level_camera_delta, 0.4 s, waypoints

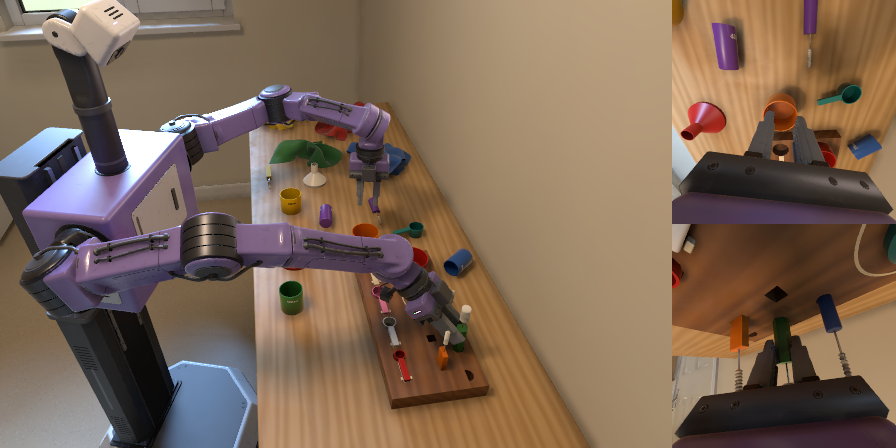R 238 762 635, 66 71 -26, 36 0 93, 23. L 79 712 1024, 0 100 -4, 100 0 -10, 28. Base. Camera 844, 0 61 79, 100 0 0

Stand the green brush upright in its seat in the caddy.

R499520500500499500477 L500500500
